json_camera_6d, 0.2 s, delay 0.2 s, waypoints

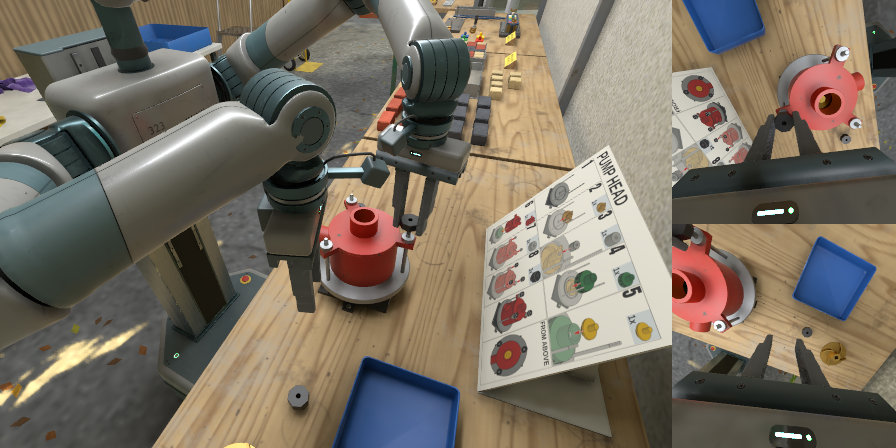R -38 93 481, 2 75 67, -11 66 -74, 42. L 132 -2 597, 2 74 67, -84 -35 42, 32. Base. Camera 586, -2 -75 -67
{"right": {"position": [-0.038, 0.093, 0.481], "rotation": [0.993, 0.058, -0.101, -0.114, 0.664, -0.739], "gripper": 0.042}, "left": {"position": [0.132, -0.002, 0.597], "rotation": [-0.544, 0.569, -0.616, -0.839, -0.349, 0.419], "gripper": 0.032}, "base": [0.000, 0.000, 0.000]}

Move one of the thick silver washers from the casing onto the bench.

{"right": {"position": [-0.028, 0.052, 0.511], "rotation": [0.993, 0.059, -0.099, -0.113, 0.663, -0.740], "gripper": 0.042}, "left": {"position": [0.132, -0.041, 0.656], "rotation": [-0.544, 0.568, -0.617, -0.839, -0.348, 0.418], "gripper": 0.000}, "base": [0.000, 0.000, 0.000]}
